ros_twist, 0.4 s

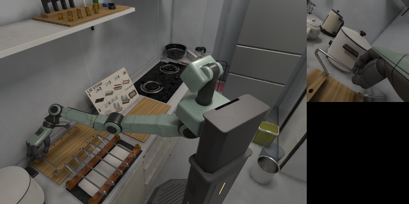R 450 717 935, -18 29 -94, -48 80 34, 12, tips 20 39 149, 31 68 150, 8 71 150, -13 48 80. Base. Camera -354 456 1766, 68 -38 -63, -50 -87 -1

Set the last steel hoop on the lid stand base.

twist: {linear: {x: 0.000, y: 0.000, z: 0.000}, angular: {x: 0.00, y: 0.00, z: 0.00}}
gripper: {position: 0.003}
thumb: {thumb_x: 0.000, thumb_y: -0.003, thumb_z: 0.000}
index: {index_x: -0.002, index_y: 0.002, index_z: 0.003}
middle: {middle_x: 0.000, middle_y: -0.015, middle_z: 0.000}
ring: {ring_x: 0.000, ring_y: 0.000, ring_z: 0.000}
cmd_vel: {linear: {x: 0.000, y: 0.000}, angular: {z: 0.000}}
